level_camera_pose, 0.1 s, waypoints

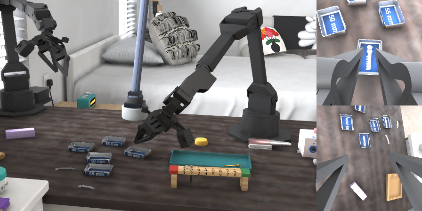R -302 258 1319, 36 82 -45, -24 -39 -89, 66. L -46 436 1193, -59 76 28, 43 0 90, 19. Camera 1203, 1 26 96, 100 -2 0
R425565580536582455476461411066 L489609548441576528543500590019

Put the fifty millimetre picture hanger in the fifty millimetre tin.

L489613548441576528543500590019
